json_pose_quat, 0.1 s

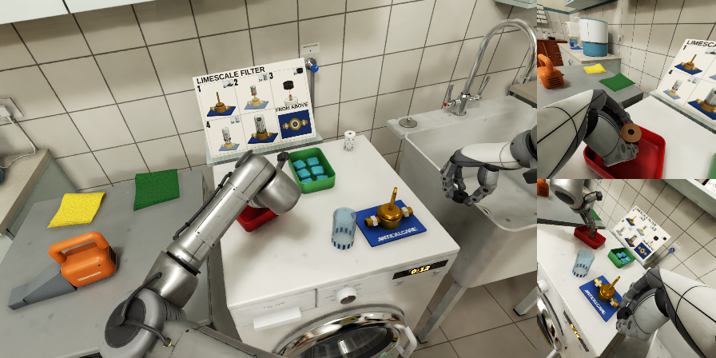R 477 -54 185, 0 1 -100, 89 46 0, 19, tips 15 31 134, 25 65 135, 7 68 135, -12 61 131. L 677 389 90, 61 -19 -77, -30 -95 0, 30, tips 14 -25 134, 25 -71 136, 7 -71 136, -11 -65 131. Base. Camera 69 350 663, 75 -1 -66, -10 -99 -10
{"right": {"position": [0.477, -0.054, 0.185], "rotation": [0.003, -0.520, -0.854, -0.002], "gripper": 0.019, "thumb": [0.015, 0.031, 0.134], "index": [0.025, 0.065, 0.135], "middle": [0.007, 0.068, 0.135], "ring": [-0.012, 0.061, 0.131]}, "left": {"position": [0.677, 0.389, 0.090], "rotation": [0.052, 0.929, -0.144, 0.336], "gripper": 0.030, "thumb": [0.014, -0.025, 0.134], "index": [0.025, -0.071, 0.136], "middle": [0.007, -0.071, 0.136], "ring": [-0.011, -0.065, 0.131]}, "base": [0.000, 0.000, 0.000]}

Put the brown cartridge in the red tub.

{"right": {"gripper": 0.004, "thumb": [0.010, 0.042, 0.131], "index": [0.025, 0.063, 0.134], "middle": [0.007, 0.061, 0.133]}, "left": {"position": [0.676, 0.390, 0.069], "rotation": [0.049, 0.929, -0.141, 0.339], "gripper": 0.015, "thumb": [0.014, -0.043, 0.130], "index": [0.024, -0.059, 0.133], "middle": [0.006, -0.064, 0.133]}}
